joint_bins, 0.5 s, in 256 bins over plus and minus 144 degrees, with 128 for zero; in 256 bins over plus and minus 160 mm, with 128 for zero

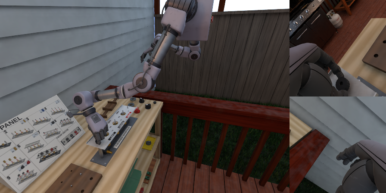R joints -13 21 129 14 -78 13, 399 -330 286, 0 0 -100, 100 0 0, 96, tips 15 -12 123, 26 105 124, 5 106 125, -16 106 122, -40 102 103. L joints 17 21 58 -1 -109 144, 357 524 130, -1 0 -100, 92 -40 -1, 10, tips 15 -28 124, 22 -63 126, 5 -44 72, -11 -40 64, -27 -38 58. Torso joints 692. Base. Camera -85 947 686, 33 -80 -49, -93 -36 -4

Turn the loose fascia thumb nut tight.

128 128 128 128 128 128 255 128 128 128 128 128 128 128 128 128 128 128 128 128 128 128 111 129 147 116 148 92 0 128 127 128 128 129 128 128 128 125 128 128 126 128 128 126 128 128 128 128
